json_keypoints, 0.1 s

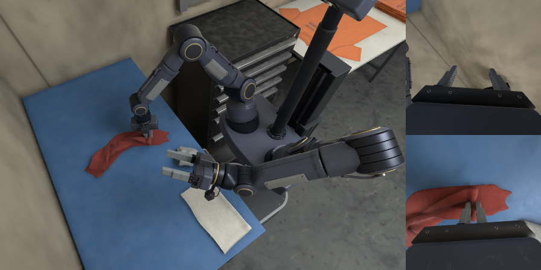R 475 -319 887, -1 0 -100, -89 45 1, 12. L 525 32 1239, 72 -66 20, 51 71 49, 76. Base. Camera 625 331 1836, -32 -45 -83, -84 55 2
{"right": {"points": [475.9, -318.9, 1006.5, 489.4, -325.7, 886.4, 461.0, -311.5, 886.6]}, "left": {"points": [437.6, 110.7, 1214.9, 548.8, 65.7, 1262.9, 500.3, -2.4, 1215.7]}, "base": [0.0, 0.0, 0.000]}

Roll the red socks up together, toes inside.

{"right": {"points": [476.6, -319.7, 1005.0, 505.1, -334.1, 884.8, 447.0, -304.8, 885.1]}, "left": {"points": [437.7, 110.7, 1215.0, 548.9, 65.6, 1263.1, 500.4, -2.3, 1215.7]}}
